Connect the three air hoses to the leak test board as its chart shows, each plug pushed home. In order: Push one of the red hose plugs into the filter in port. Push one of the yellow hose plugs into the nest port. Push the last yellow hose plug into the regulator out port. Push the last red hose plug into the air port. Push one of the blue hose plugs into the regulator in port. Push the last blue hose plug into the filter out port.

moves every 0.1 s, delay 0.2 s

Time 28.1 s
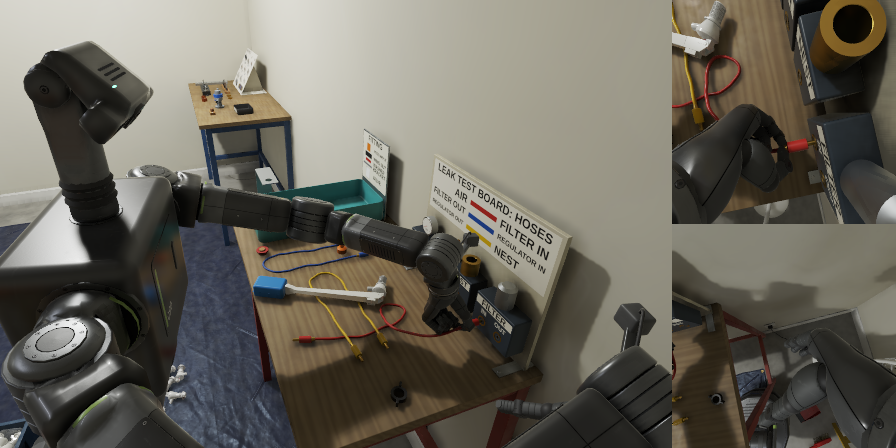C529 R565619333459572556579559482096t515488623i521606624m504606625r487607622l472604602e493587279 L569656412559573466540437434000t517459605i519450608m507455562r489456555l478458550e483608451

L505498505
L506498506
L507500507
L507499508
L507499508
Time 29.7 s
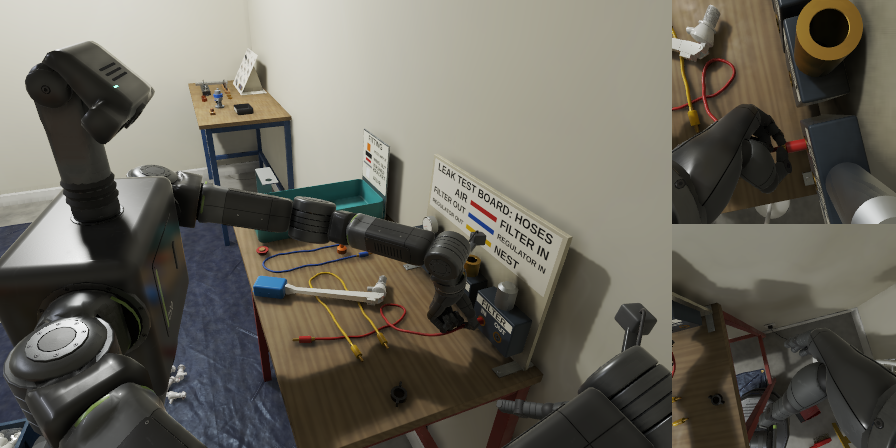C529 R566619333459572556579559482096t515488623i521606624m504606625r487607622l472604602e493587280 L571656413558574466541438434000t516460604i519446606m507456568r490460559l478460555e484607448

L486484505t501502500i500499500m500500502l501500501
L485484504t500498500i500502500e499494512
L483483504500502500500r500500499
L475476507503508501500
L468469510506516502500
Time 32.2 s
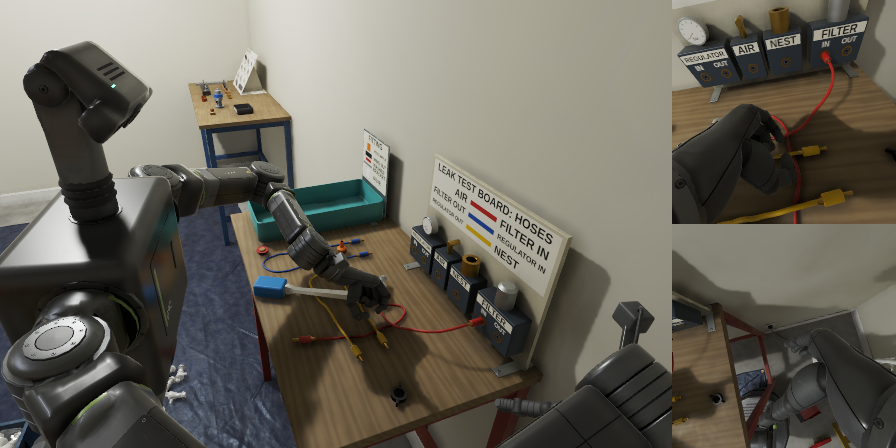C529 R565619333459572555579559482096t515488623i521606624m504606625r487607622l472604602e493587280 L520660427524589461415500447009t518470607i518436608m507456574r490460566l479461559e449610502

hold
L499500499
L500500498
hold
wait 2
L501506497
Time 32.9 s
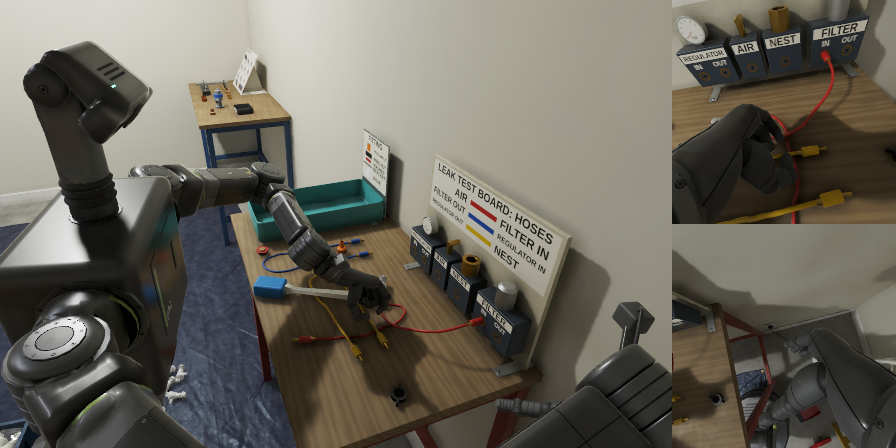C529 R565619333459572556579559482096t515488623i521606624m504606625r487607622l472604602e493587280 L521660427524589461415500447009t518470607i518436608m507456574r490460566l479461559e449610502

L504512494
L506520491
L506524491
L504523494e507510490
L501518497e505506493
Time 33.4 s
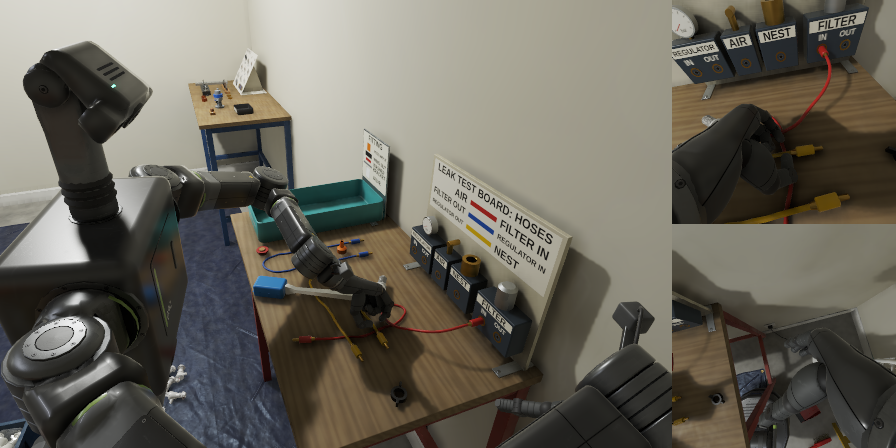C529 R565619333459572556579559482096t515488623i521606624m504606625r487607622l472604602e493587280 L523665425524589461415500447009t518470607i518436608m507456574r490460566l479461559e451613500

L499511499
hold
Lt500497500i501504501
L498507499500500502500
Lt500497500i500504501
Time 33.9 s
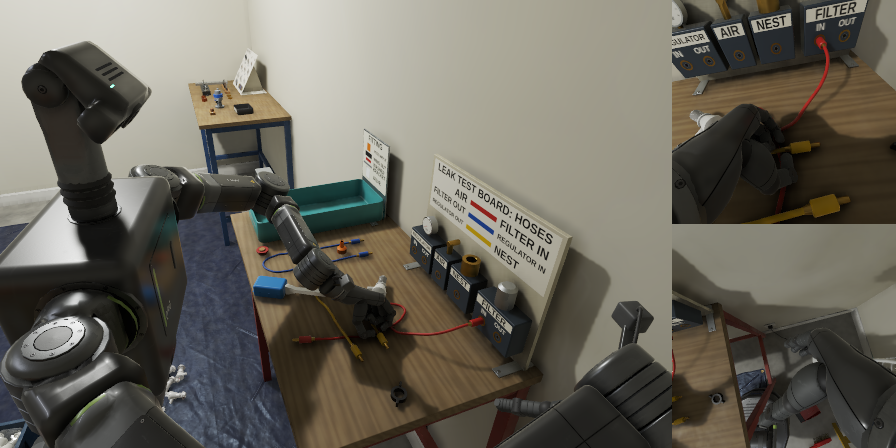C529 R565619333459572556579559482096t515488623i521606624m504606625r487607622l472604602e493587280 L524670424526589462416501447008t518470607i518437607m507456574r490460566l479461559e452616497

Lt500497500i500504501
Lt500497500i500502500
L497507497i499500500
Lt500497500
hold
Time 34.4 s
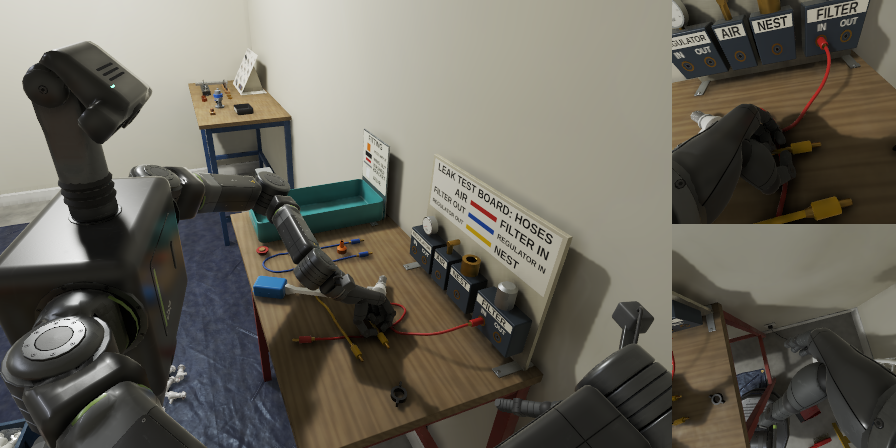C529 R565619333459572555579559482096t515488623i521606624m504606625r487607622l472604602e493587280 L524670424526589462416502446002t518465607i518440608m507456574r490460566l479461559e452616497

Lt500498500
Lt500498499
hold
Lt500498500
hold
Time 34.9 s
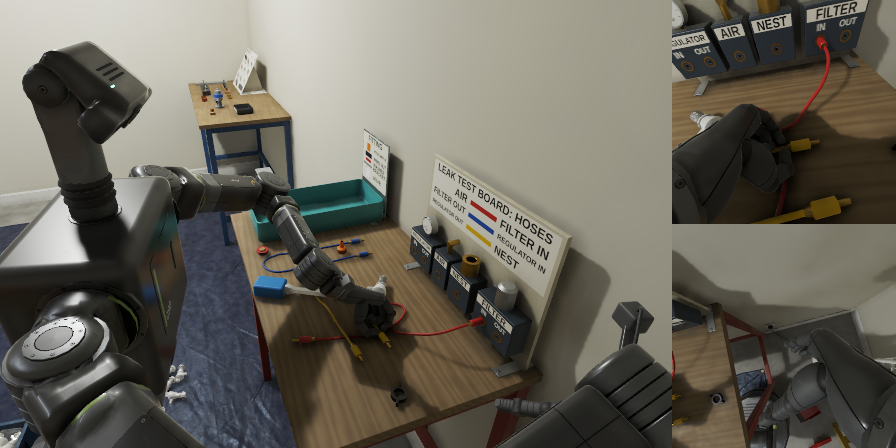C529 R565619333459572555579559482096t515488623i521606624m504606625r487607622l472604602e493587280 L524670424526589462416502446000t518462606i518439608m507456574r490460566l479461559e452616497

hold
Lt500497500
hold
Lt500497500
Lt500497500
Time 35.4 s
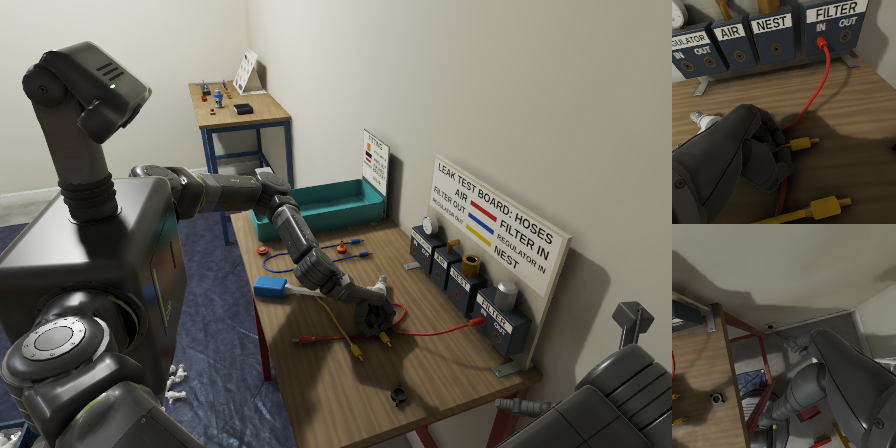C529 R565619333459572556579559482096t515488623i521606624m504606625r487607622l472604602e493587280 L524670424526589462416502446000t518460607i518439608m507456574r490460566l479461559e452616497

Lt500497500
Lt499497500
Lt500496500
Lt500500499
Lt501493495i502508497m500500498r500500499l500500499
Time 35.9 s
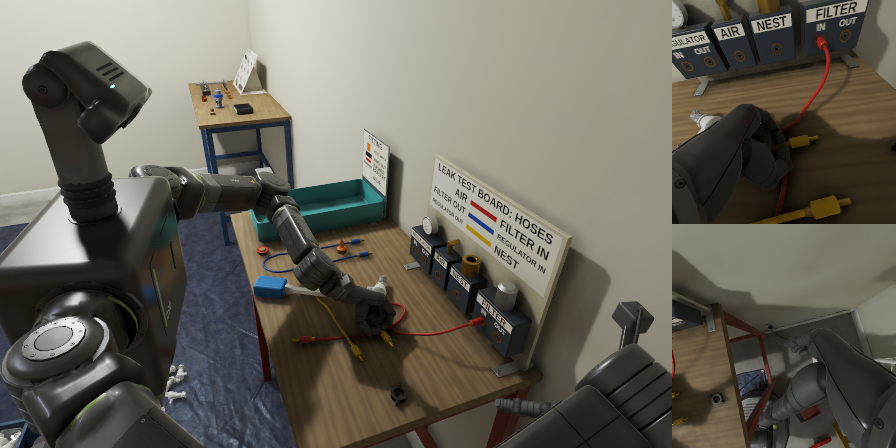C529 R565619333459572556579559482096t515488623i521606624m504606625r487607622l472604602e493587280 L524670424526589462416502446000t518456607i518438608m507456574r490460566l479461559e452616497

Lt502486490i503515492m500500497r500500497l500500497
Lt503481486i504519489
Lm500500497r500500497
Lm500500497r500500497l501499498
Lm500500497l501499498
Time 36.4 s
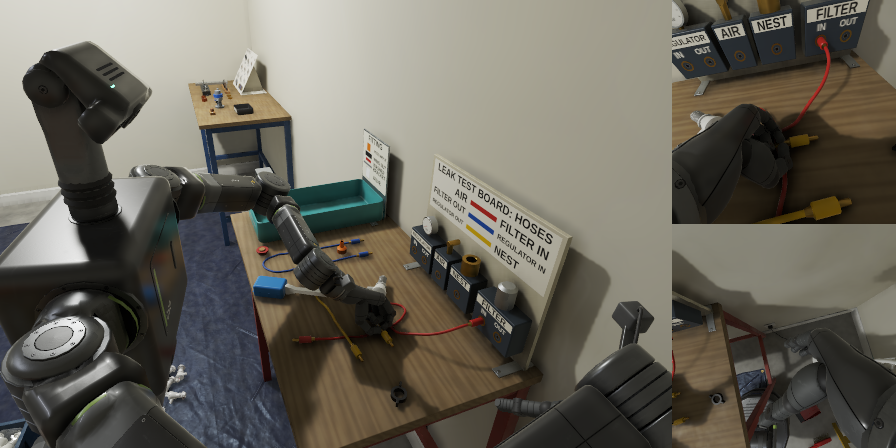C529 R565619333459572555579559482096t515488623i521606624m504606625r487607622l472604602e493587280 L524670424526589462416502446000t519454606i518439607m507456572r490460563l479461557e452616497

Lm500500497r500500497l501499498
Lm500500497r500500497l500500498
Lm500500497l500500498
Lm500500497r500499497l500500498
L497504498m500500497l500499498
L497500498
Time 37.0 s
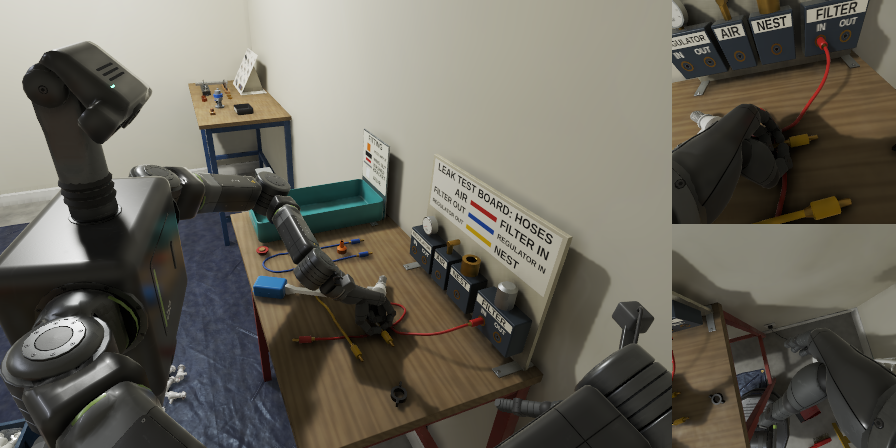C529 R565619333459572555579559482096t515488623i521606624m504606625r487607622l472604602e493587280 L524670424526589462416502446000t519454606i518439607m507456566r490460559l479460553e452616497

L497494498m500499498r500499499
L497487498l500499499
L498479498r500499499
L499472497499499500500r499499499
L501465489497491501500e518487490
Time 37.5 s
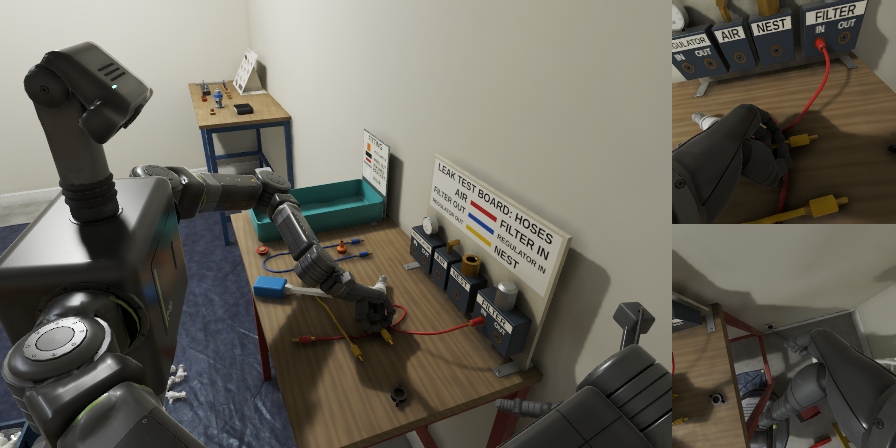C529 R565619333459572556579559482096t515488623i521606624m504606625r487607622l472604602e493587280 L524667424524589462416500446000t519454606i518439607m507455563r490459557l478459551e452615498

L502461480495482503500r499499499
L504467474492475504500
L506478474489471505500
L507487477487468505500r500499500
L508491481487468506500e525509461
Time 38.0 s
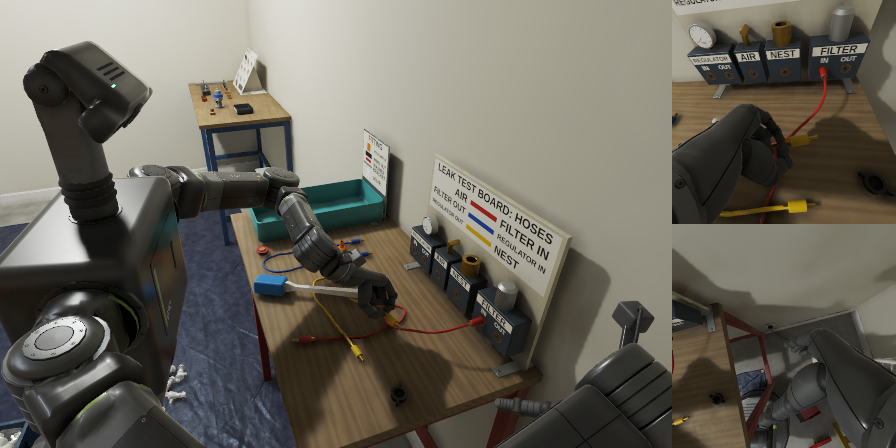C529 R565619333459572556579559482096t515488623i521606624m504606625r487607622l472604602e493587280 L525651417530587461428494431000t519454606i518439607m507455563r489458556l478458551e461610491

L510494487487469506500e520507465
L513496492487469507500e515507469
L515500499486469508500e510509473
L518502505485470510500e507508479
L520505513483471510500e503508487
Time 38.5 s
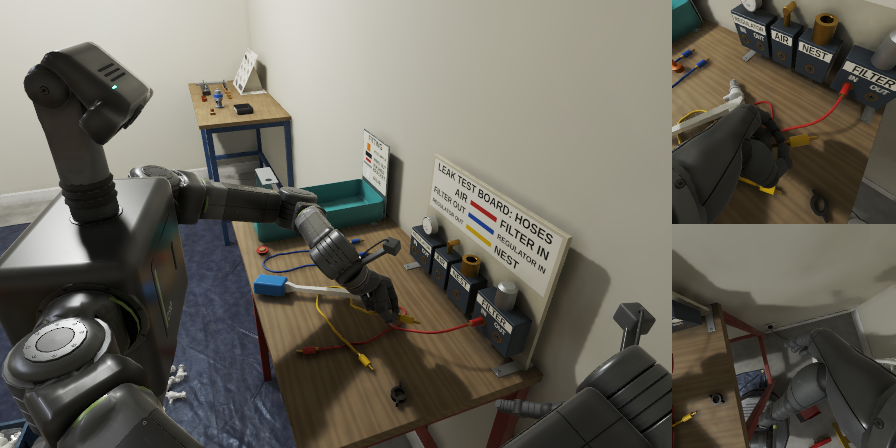C529 R565619333459572556579559482096t515488623i521606624m504606625r487607622l472604602e493587279 L531646409542582461474470408000t519455606i518439607m507455563r490457556l478458551e472615474

L522507521482473510500e500507494
L526511531481475508500e496506502
L530515540482477506500
L531517542487484502500
L530517537493492500500
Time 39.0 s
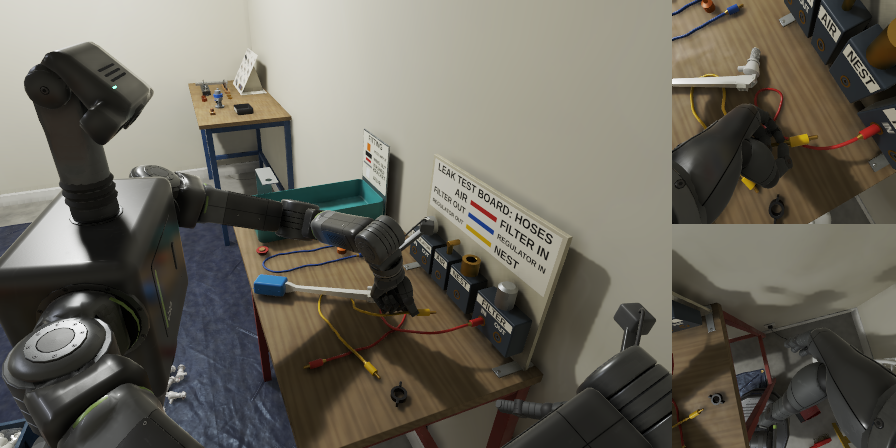C529 R565619333459572556579559482096t515488623i521606624m504606625r487607622l472604602e493587279 L542648416547578460524444421000t519455606i518439607m507455563r490457556l478458551e473619468

L523513526498497499500
L516508514
L507504505
hold
hold
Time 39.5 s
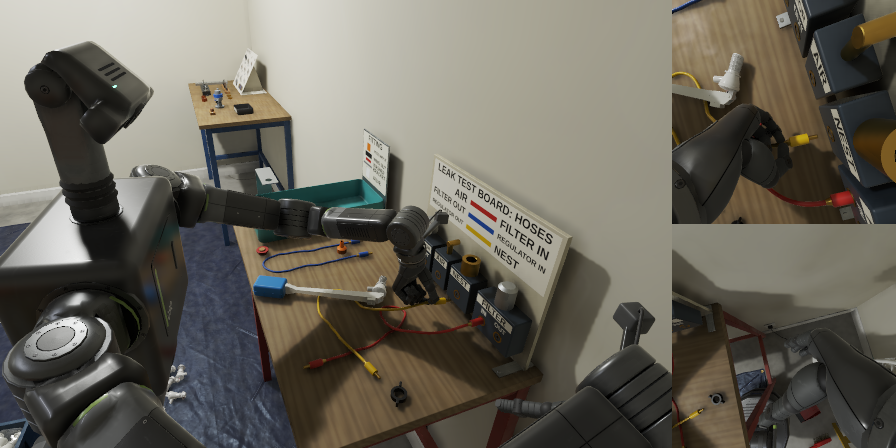C529 R565619333459572556579559482096t515488623i521606624m504606625r487607622l472604602e493587279 L555655432552574458537436433000t519455606i518439607m507455563r490457556l478458551e472620471

hold
hold
hold
L498501500
hold
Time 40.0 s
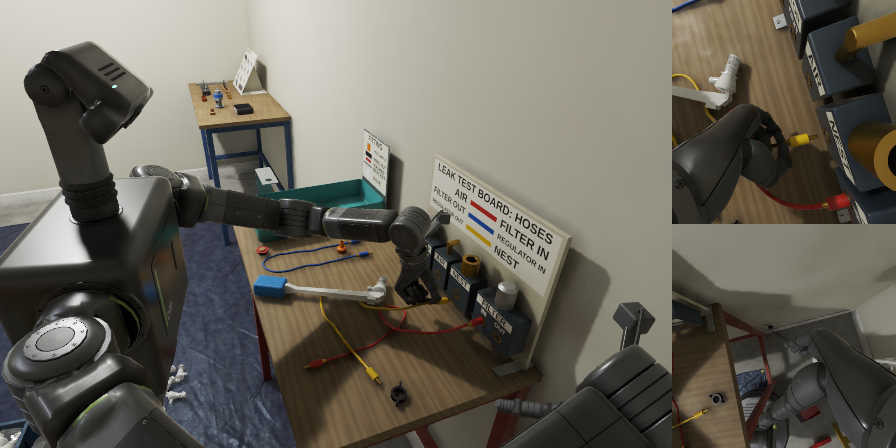C529 R565619333459572556579559482096t515488623i521606624m504606625r487607622l472604602e493587279 L556655432552574458537436433000t519455606i518439607m507455563r490457556l478458551e472620470

hold
hold
hold
L499497500
L500493501
L501490501
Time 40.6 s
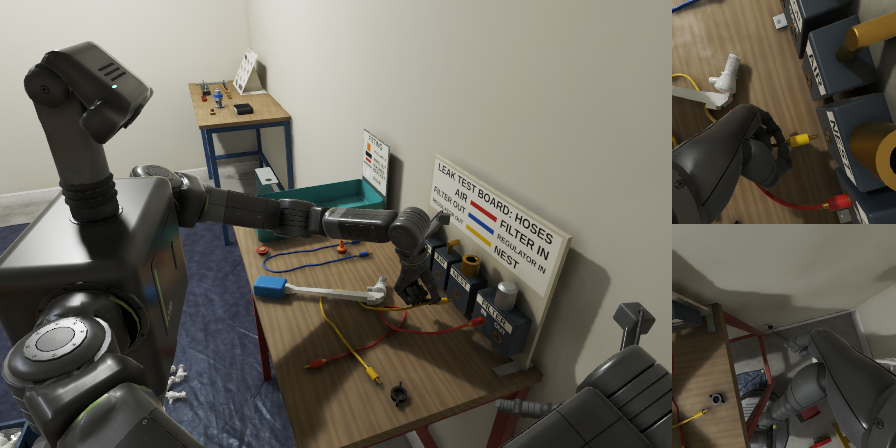C529 R565619333459572556579559482096t515488623i521606624m504606625r487607622l472604602e493587279 L556655432552574458537436433000t519455606i518439607m507455563r490457556l478458551e472620470

L501491501
L502494501
L503497501
L503500502
L503500502
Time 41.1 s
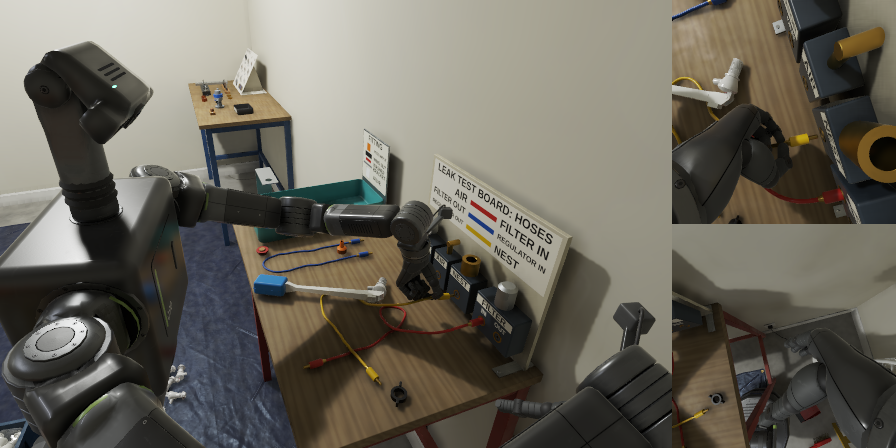C529 R565619333459572556579559482096t515488623i521606624m504606625r487607622l472604602e493587279 L557652432552574458537436433000t519455606i518439607m507455563r490457556l478458551e473618470

L503500502
L503500501
L501503500501497497500
L500505498503495493500
L500506497504494490500
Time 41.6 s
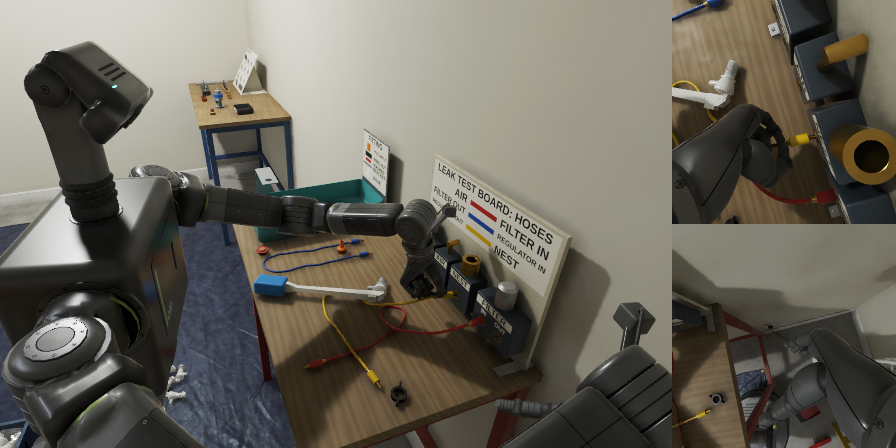C529 R565619333459572556579559482096t515488623i521606624m504606625r487607622l472604602e493587279 L559651433552574458537436433000t519455606i518439607m507455563r490457556l478458551e474617469

L500505497504494490500e497505501
L500503499502496493500
L500502500
hold
hold
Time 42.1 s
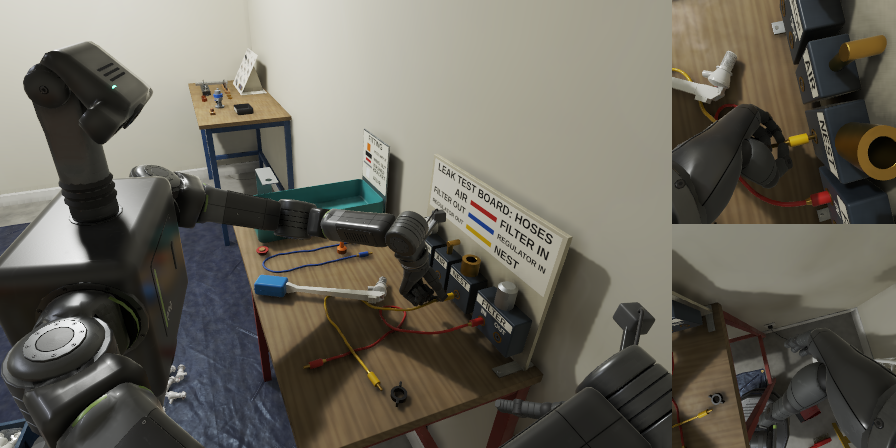C529 R565619333459572556579559482096t515488623i521606624m504606625r487607622l472604602e493587280 L560653432565569467534435432000t519454606i518439607m507455563r490457556l478458551e472620470

hold
L503500502
L507500504500499501500
L509500505
L510500505
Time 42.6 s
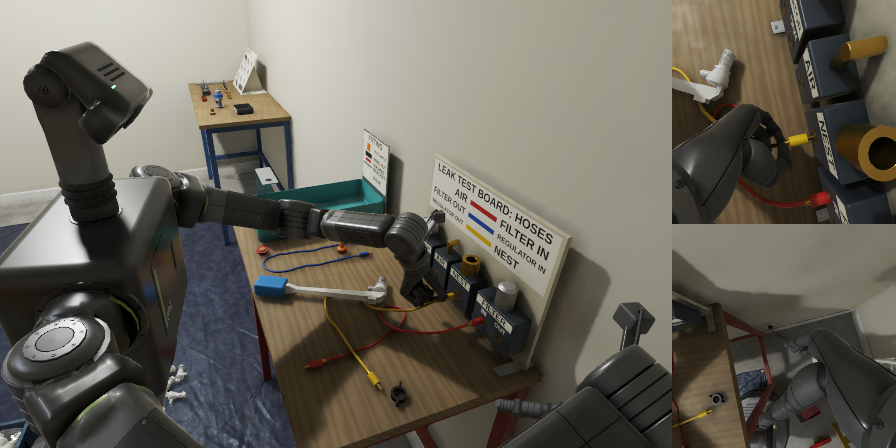C529 R565619333459572556579559482096t515488623i521606624m504606625r487607622l472604602e493587280 L561653432565568467534435432000t518454606i518439607m507455563r490457556l478458551e472620470

L509501504
L510500505
L510499506
hold
hold
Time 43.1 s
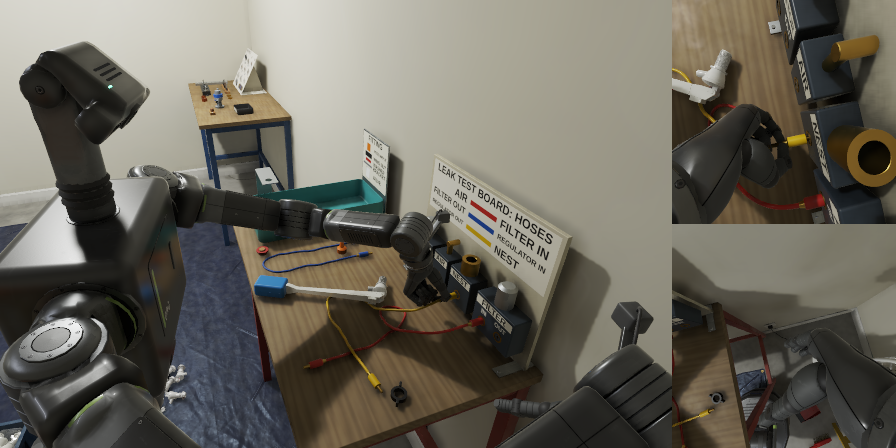C529 R565619333459572556579559482096t515488623i521606624m504606625r487607622l472604602e493587280 L562654433564569467536435433000t518454605i518439607m507455563r490457556l478458551e473619468

L506498504
L505497503
L508497505
L511497507
L512498508
L510500507
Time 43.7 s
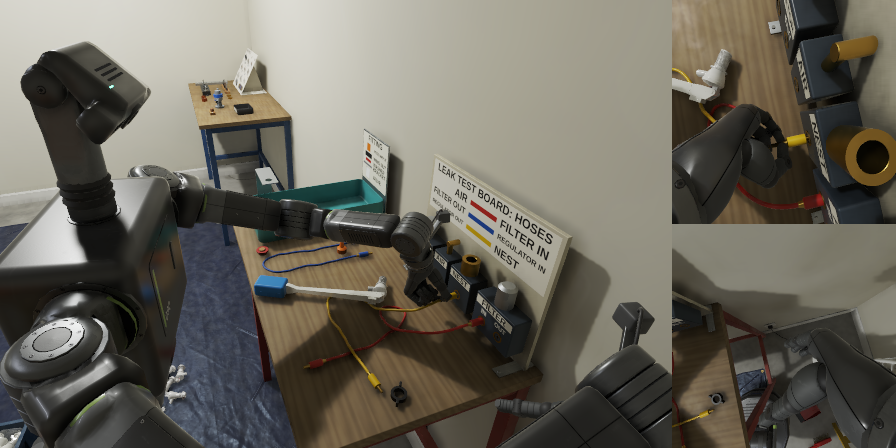C529 R565619333459572556579559482096t515488623i521606624m504606625r487607622l472604602e493587280 L563654433564569467536435433000t518454605i518439607m507455563r490457556l478458551e474619468

hold
hold
L503499503t503483488
L498499499t502490493i503514494m500500503r500501502l500501501
L498499498t500504498i501505498m500501506r500501504l501502505
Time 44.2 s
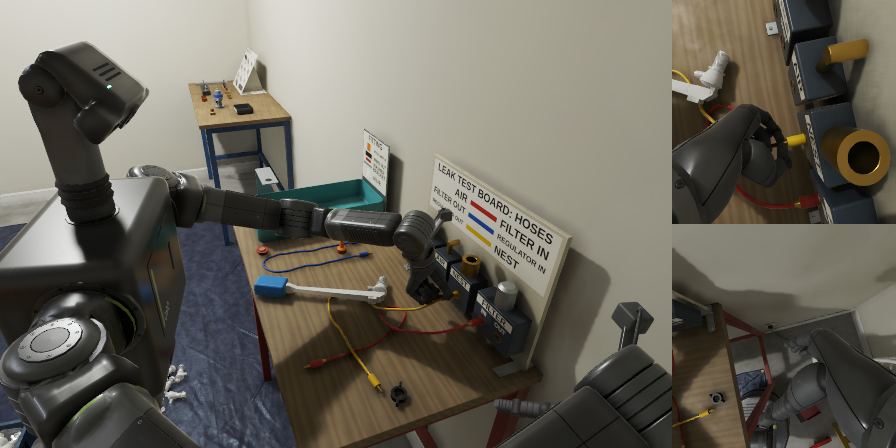C529 R565619333459572556579559482096t515488623i521606624m504606625r487607622l472604602e493587280 L564653433564569467536435433000t518454605i518439607m507455563r490457556l478458551e474618467

L498498499t499514502i499498500m499501510r501503507l501503506
L497495501t498516502i497497501m499501508r500502508l501502507
L494491502t499513502i498496501m500500506r500501507
L489487503t500505500i499498501r500500505
L485484504r500500502l500500501
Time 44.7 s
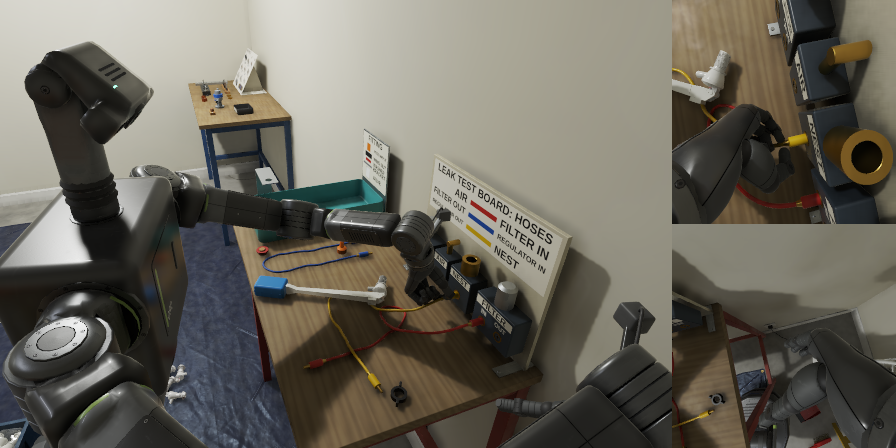C529 R566619333459572555579559482096t515488623i521606624m504606625r487607622l472604602e493587280 L563653433565569468535435433003t518465606i518437607m506457572r490460562l479461557e474619468

L483484503i500501500
L482484501500501500500r500500499e498494509
L474478494503508501500
L467472489507516503500
L465474484511523504500
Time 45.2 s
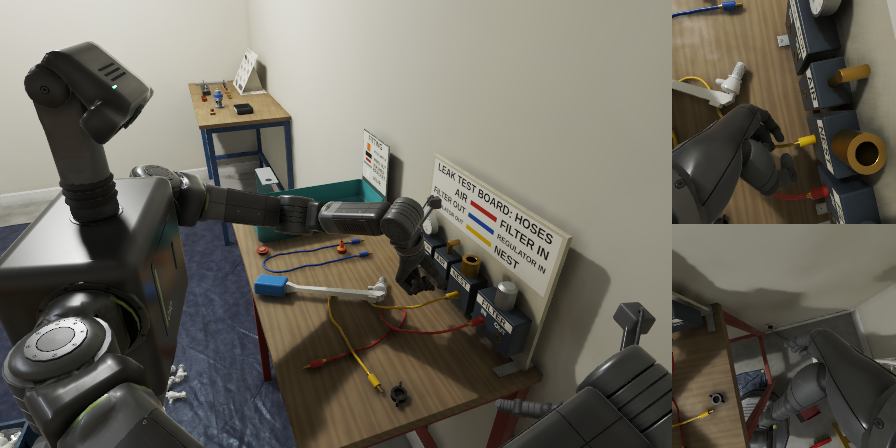C529 R565619333459572556579559482096t515488623i521606624m504606625r487607622l472604602e493587279 L557645434565569467535435433009t518470606i517436608m507456574r490460567l479461559e472618473

L469481482513528503500
L472488479514530502500
L473493478514531501500e502488504
L473497477515530499500
L473501477514530497500
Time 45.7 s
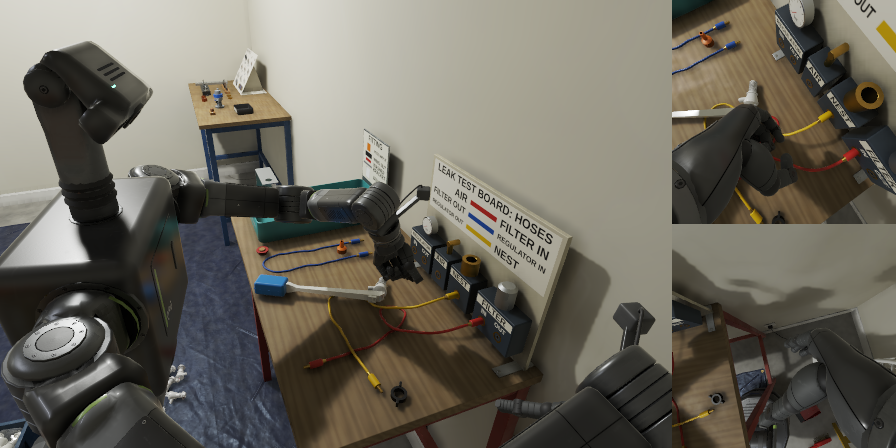C529 R565619333459572556579559482096t515488623i521606624m504606625r487607622l472604602e493587279 L541635426548578459508449414009t518470606i518436608m507456574r490460566l479461559e471613478

L473505476514530496500
L474509476513531495500
L475513476512530493500e497499505
L476518476511530492500e495501507
L476522477510530491500e494504507
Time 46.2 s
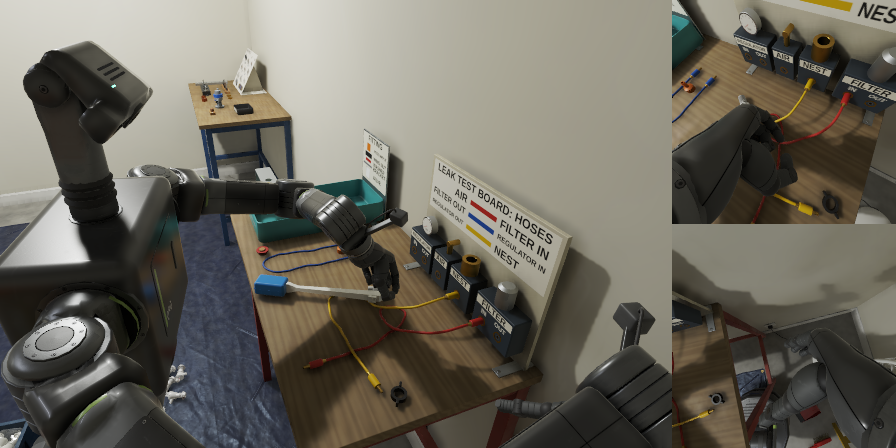C529 R565619333459572556579559482096t515488623i521606624m504606625r487607622l472604602e493587280 L528636415530586459460473413009t518470606i518436608m507456574r490460566l479461559e471610480

L477527478510529490500e491509508
L477535478507525491500e490515505
L479540479505520492500e490519502
L484539485e492519499
L491527493501504498500
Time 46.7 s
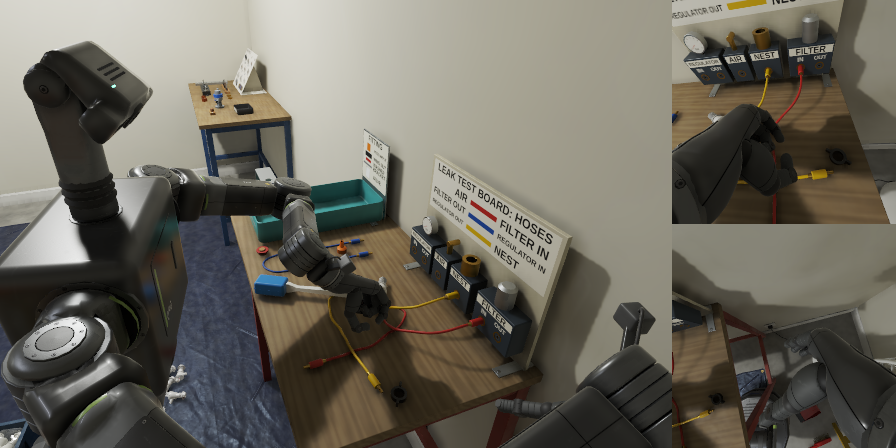C529 R565619333459572556579559482096t515488623i521606624m504606625r487607622l472604602e493586280 L517647403524589462420495440009t518470606i518436608m507456574r490460566l479461559e467613483

L497514497
hold
L499501500
hold
hold
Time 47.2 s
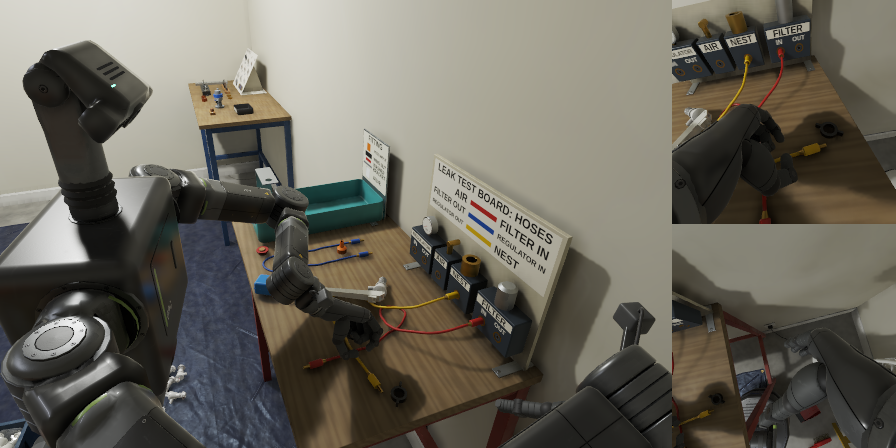C529 R565619333459572556579559482096t515488623i521606624m504606625r487607622l472604602e493587280 L513659399524589461415500448009t518470606i518436608m507456574r490460566l479461559e465619482

hold
L501504498500501500500
L503508495500502500500
L505515491500502500500
L506519490500502500500
L506522491500502500500
L504521493
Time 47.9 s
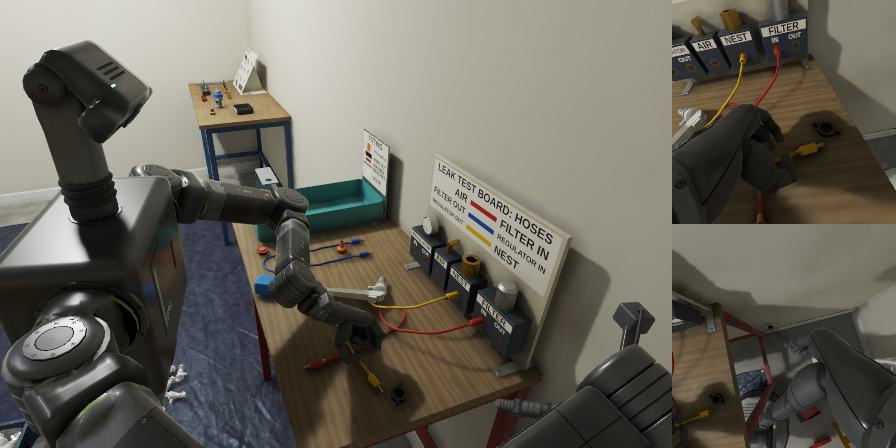C529 R565619333459572556579559482096t515488623i521606624m504606625r487607622l472604602e493587280 L514661398523589461414500450009t518470606i518436608m507456574r490460566l479461559e465620481

L502517496e500505497
L500513499500501500500
L500506500
hold
hold
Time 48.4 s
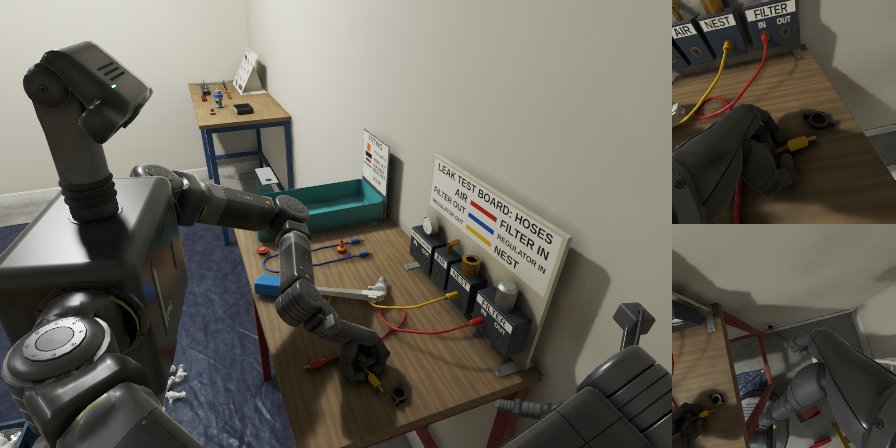C529 R565619333459572556579559482096t515488623i521606624m504606625r487607622l472604602e493587280 L517670395522589461412500452009t518470606i518436608m507456574r490460566l479461559e465624478

Lt500495500i501505500
hold
hold
Li500505500
Li500505500
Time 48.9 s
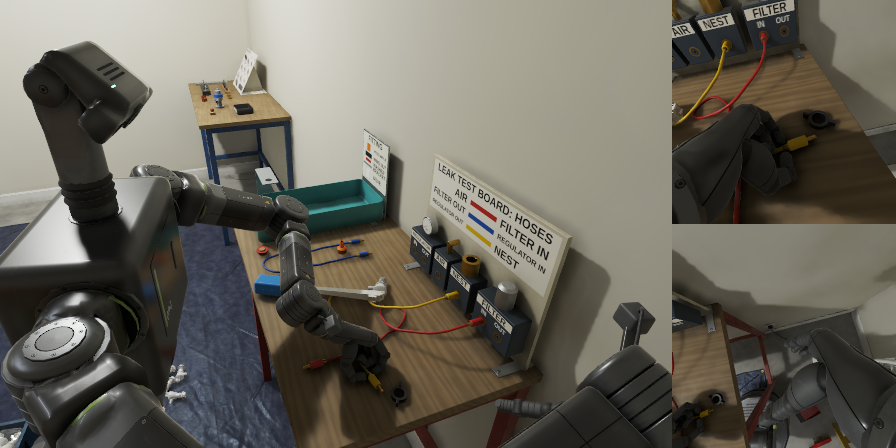C529 R565619333459572556579559482096t515488623i521606624m504606625r487607622l472604602e493587280 L517671395521589461412500452004t518467606i518440608m507456574r490460566l479461559e465624478

Lt499498500i500505500
Lt500498500i501505500
Lt500497500i501505500
Lt500501500i501505499
Li500505499
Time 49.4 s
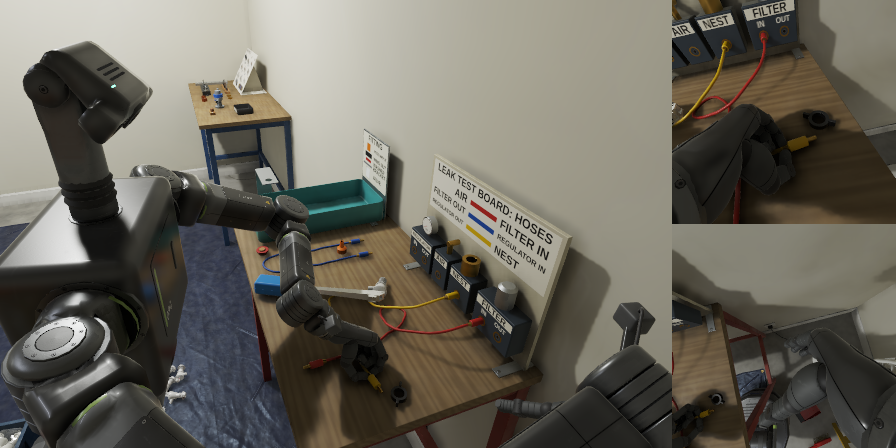C529 R565619333459572556579559482096t515488623i521606624m504606625r487607622l472604602e493587280 L517671395521589461412500452000t518465607i519445608m507456574r490460566l479461559e465624478

Lt500493496i501508495m500500499r500500499l500500499
Lt501484491i503513490m500500497r500500497l501500498
L498502500t502478487i504518486l501500497
Lt502481489i504516488m500500497r500500497
Lt501486493i503512492m500500497r500500497l501499497
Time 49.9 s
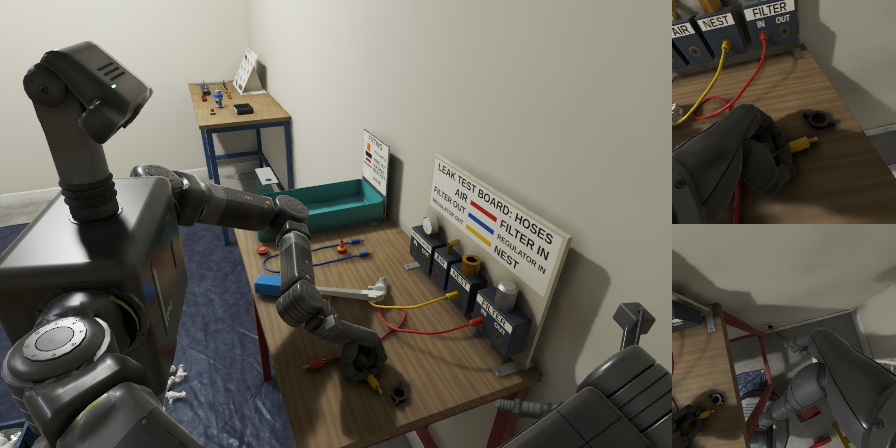C529 R565619333459572556579559482096t515488623i521606624m504606625r487607622l472604602e493587280 L517671395521589461412500452000t518464606i519448608m507456573r490460565l479461558e465624478

Lt500492497i502508496m500500497r500500497
Lm500500497r500500497l500500498
Lm500500497r500500497l500500498
Lm500500497l500500498
Lt500491495m500500497r500499497l500499498
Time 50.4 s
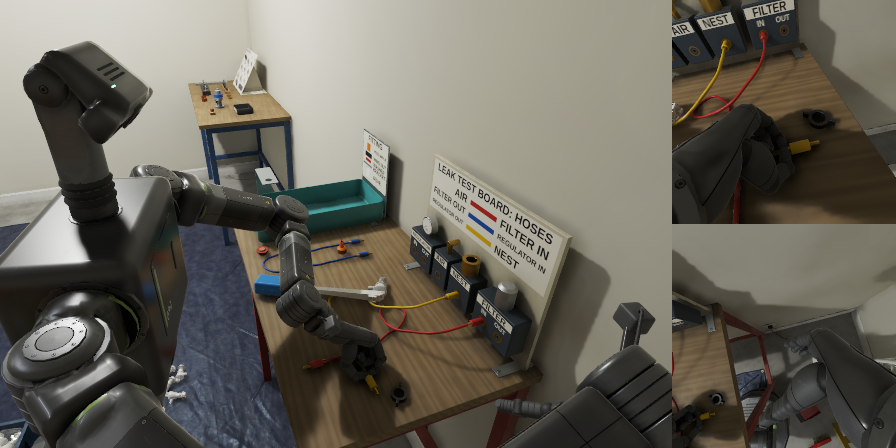C529 R565619333459572556579559482096t515488623i521606624m504606625r487607622l472604602e493587280 L517671395521589460412500452000t519462606i519450607m507456569r490460561l479460555e465624478

L499498500m500500497
L499495500l500499499
L499488500m500499498r499499499l500499499
L499483500
L499477500r499499499l500499499
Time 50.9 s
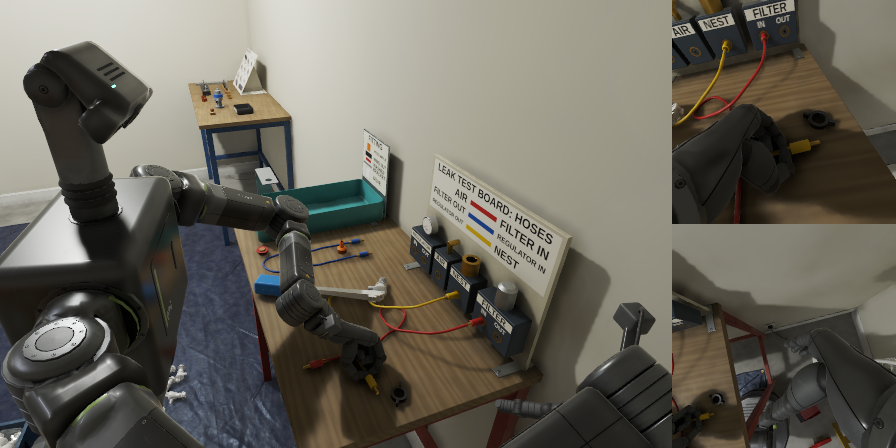C529 R565619333459572556579559482096t515488623i521606624m504606625r487607622l472604602e493587280 L516670395521589461412500452000t519462606i519450607m507456564r491459557l479459552e465624478

L499472502499498500500r500498499e507485502
L502463512496491502500e506482505
L504457522493482505500e504482507
L505462531490474507500t500490495i502509494e499489508
L505472534488470507500t500488493i502511492e496496508
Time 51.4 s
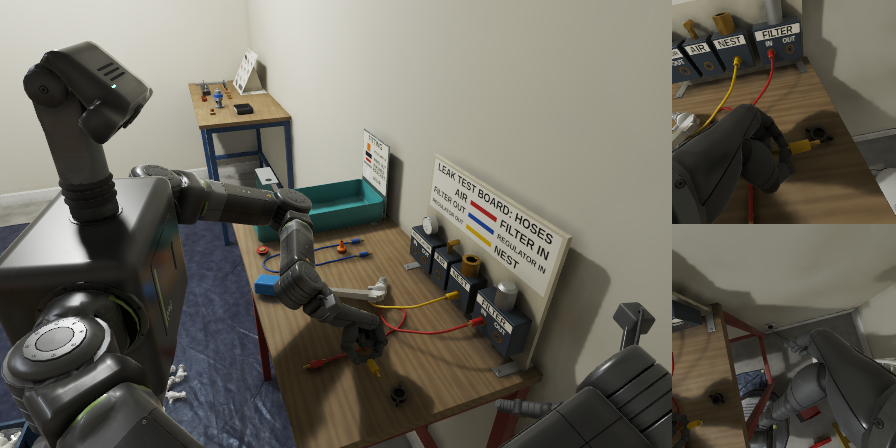C529 R565619333459572556579559482096t515488623i521606624m504606625r487607622l472604602e493587280 L517657396523589460415498448000t519462606i519450607m507455563r490457556l478458551e467618479

L506483538487468506500t501486492i503513491e492501510
L507487541487467506500i503512492e491503511
L509491545487467506500t500489494i502510493e489502513
L510495548487468507500t500491496i502509495
L511498550487468509500t500491495
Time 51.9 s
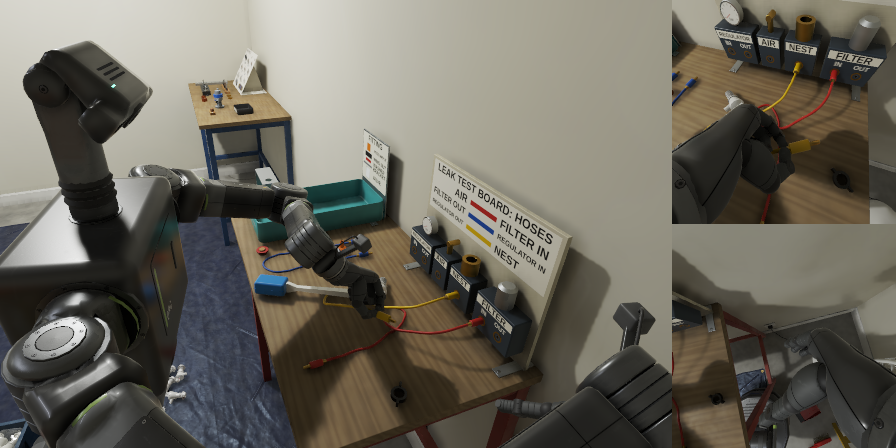C529 R565619333459572556579559482096t515488623i521606624m504606625r487607622l472604602e493587280 L521644413534583456450476416000t519461606i519450607m507455563r490457556l478458551e465616484

L512502552487469510500
L514507553485469511500i502509494
L517511555484471511500t500489494i502510493e487501512
L519516554483474509500t501487493i503511492e487501511
L522520555485477506500t501485491i503513490e488502509
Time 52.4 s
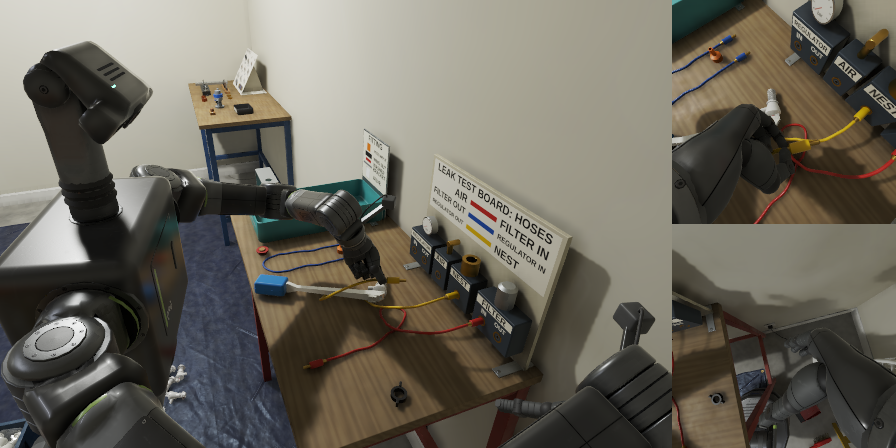C529 R565619333459572556579559482096t515488623i521606624m504606625r487607622l472604602e493587280 L527643438545579459504452412000t519462606i519450608m507455563r490457556l478458551e458618491

L523524549489483503500t501484490i503515489e493504504
L524523540494491501500t502482489i504516488
L521519526498496500500t502481487i504518486
L515512513
L507505503t502481487
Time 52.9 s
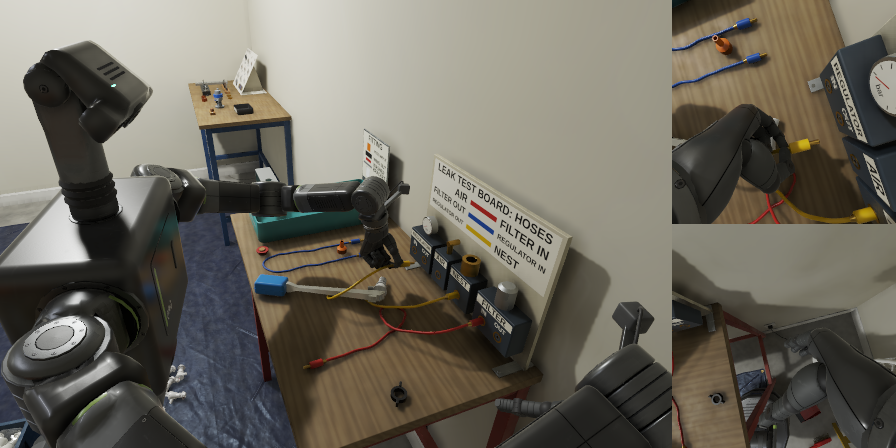C529 R565619333459572555579559482096t515488623i521606624m504606625r487607622l472604602e493587280 L538652463551575458537436432000t519461606i519450607m507455563r490457556l478458551e453619495

Lt502483489i504515488
Lt501487493i503511492m500499499
L499500499t500491496i501508495r500499499
Li502508495r500500499
hold
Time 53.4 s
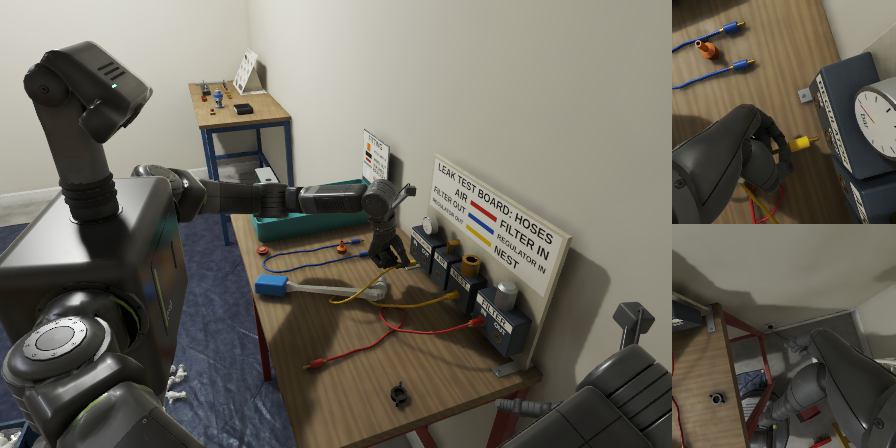C529 R565619333459572556579559482096t515488623i521606624m504606625r487607622l472604602e493587280 L543655467552575458537436433000t519460606i520451607m507455563r490457556l478458551e454619494

hold
hold
Lm500501501
L499499499
L502497499
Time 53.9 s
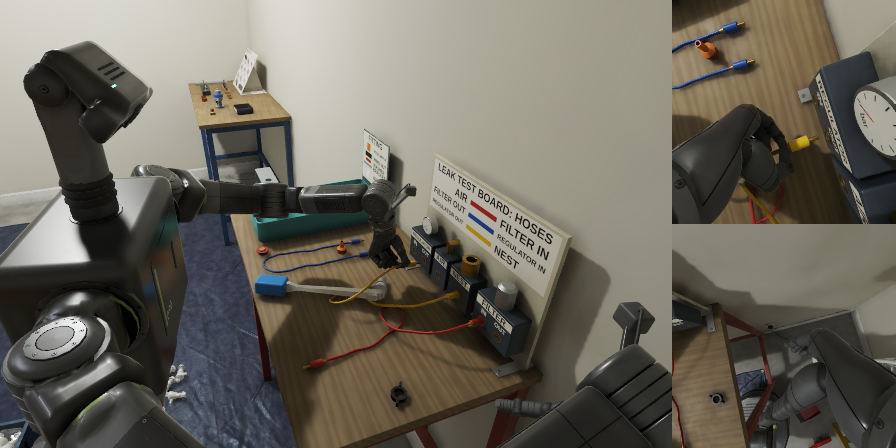C529 R565619333459572556579559482096t515488623i521606624m504606625r487607622l472604602e493587280 L543655466552575459537436432000t518461606i520451607m507454562r490457555l478458550e454619494

L504495499
L504496500r500500501
L504498501
L504500502
L504500502
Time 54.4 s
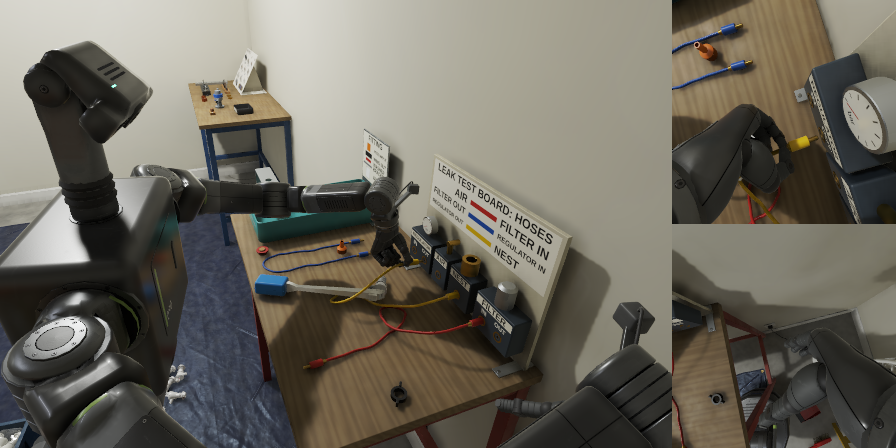C529 R565619333459572556579559482096t515488623i521606624m504606625r487607622l472604602e493587280 L545654466552575458537436432000t518461606i520451607m507455563r490457556l478458551e455618493

L503501501
L503501501500501499500
L501503501501502496500
L500504502502503492500
L499505503503503491500t500489493i502510493
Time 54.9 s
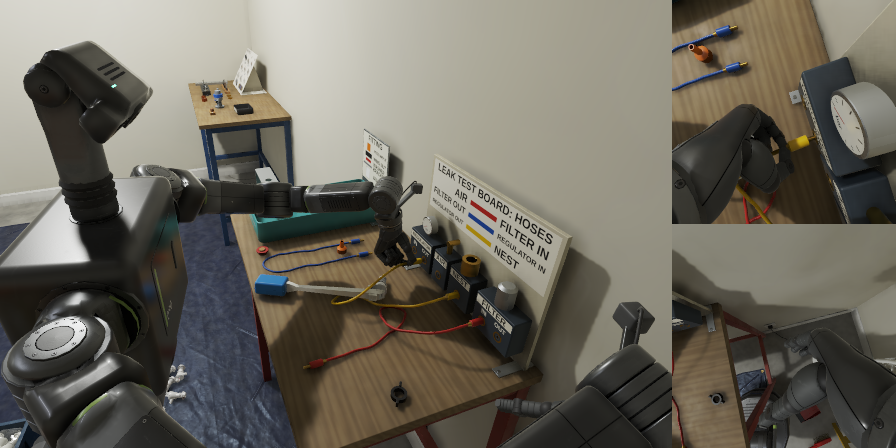C529 R565619333459572556579559482096t515488623i521606624m504606625r487607622l472604602e493587280 L547654467552574458536436432000t518461606i520451607m507455563r490457556l478458551e457618492

L499504502503503492500t500490494i502509494
Lt501488493i503511493
Lt501486492i503513491
Lt501484490i503514489
Lt502482489i504516488
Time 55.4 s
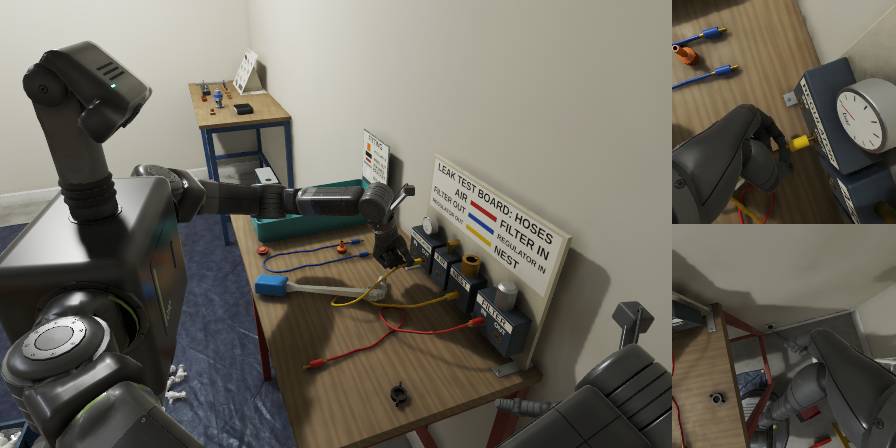C529 R565619333459572556579559482096t515488623i521606624m504606625r487607622l472604602e493587280 L547655468558570458526435428000t518461606i520451607m507455563r490457556l478458551e452620495

Lt502481487i504517486
L502500501
L504500502500501501500t502481487
L506499503
L507499504
L507500503
